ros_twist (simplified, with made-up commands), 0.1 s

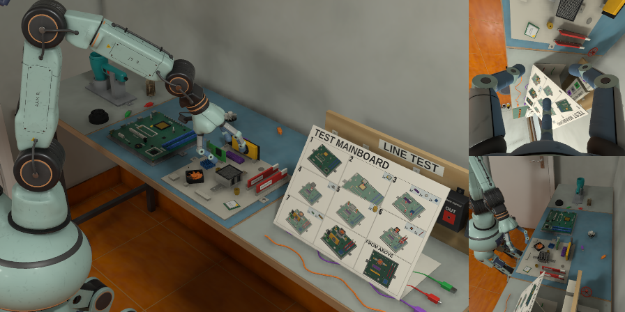R 373 -283 206, 38 -27 -88, 87 -21 44, 79, tips 0 -48 147, 42 24 147, -41 24 147. Base. Camera -658 -1385 1148, 58 61 -54, 72 -69 0

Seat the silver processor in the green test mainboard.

twist: {linear: {x: 0.004, y: 0.005, z: -0.096}, angular: {x: 0.00, y: 0.00, z: 0.00}}
gripper: {position: 0.080}
thumb: {thumb_x: 0.000, thumb_y: 0.000, thumb_z: 0.000}
index: {index_x: 0.000, index_y: 0.000, index_z: 0.000}
middle: {middle_x: 0.000, middle_y: 0.000, middle_z: 0.000}
cmd_vel: {linear: {x: 0.000, y: 0.000}, angular: {z: 0.00}}
